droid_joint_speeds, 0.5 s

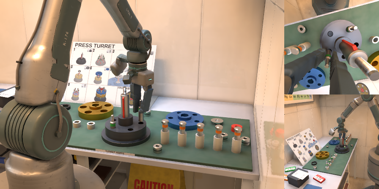R joints -4 21 115 1 43 17, 507 32 113, 1 1 -100, 24 97 1, 18. Torso joints 44. Base. Camera -405 -563 556, 80 50 -34, 53 -85 -1

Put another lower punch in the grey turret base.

[0.00, 0.04, 0.02, 0.03, -0.07, -0.03, 0.89, 0.000, 0.000, 0.000, 0.000]
